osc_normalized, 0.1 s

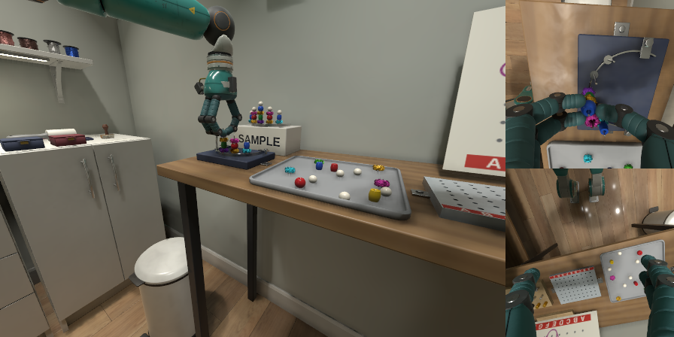R 370 41 1045, 0 0 -100, 0 100 0, 126, tips 0 -75 146, 12 74 147, -12 74 147. L 443 460 871, 1 0 -100, 98 19 1, 10, tips 0 15 129, 12 -13 131, -12 -11 131. Base. Camera 157 66 926, 67 68 -28, 71 -70 0

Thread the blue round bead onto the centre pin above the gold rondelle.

[0.000, 0.000, 0.000, 0.000, 0.000, 0.000, -1.00, 0.000, 0.000, 0.000, 0.000, 0.000, 0.000, 0.000, 0.000, 0.000, 0.000, 0.000, 0.000, 0.000, 0.000, 0.000, 0.72, 0.000, 0.009, 0.000, 0.000, -0.012, 0.000, 0.000, -0.012, 0.000, 0.000, 0.000, 0.000]
